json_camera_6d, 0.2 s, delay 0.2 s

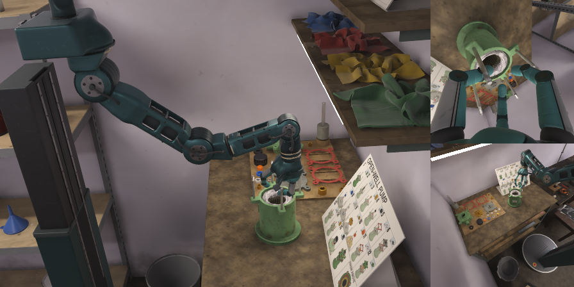R 196 133 1458, -21 55 81, -50 -77 39, 39, tips 0 -28 152, 24 14 152, -24 14 152. Base. Camera 1041, -8 -88 -47
{"arm": {"position": [0.196, 0.133, 1.458], "rotation": [-0.839, 0.325, -0.437, -0.503, -0.769, 0.394], "gripper": 0.039, "thumb": [0.000, -0.028, 0.152], "index": [0.024, 0.014, 0.152], "middle": [-0.024, 0.014, 0.152]}, "base": [0.000, 0.000, 0.000]}

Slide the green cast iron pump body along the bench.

{"arm": {"position": [0.210, 0.147, 1.429], "rotation": [-0.855, 0.307, -0.418, -0.479, -0.778, 0.407], "gripper": 0.040, "thumb": [0.000, -0.029, 0.153], "index": [0.024, 0.014, 0.152], "middle": [-0.024, 0.014, 0.152]}, "base": [0.000, 0.000, -0.002]}
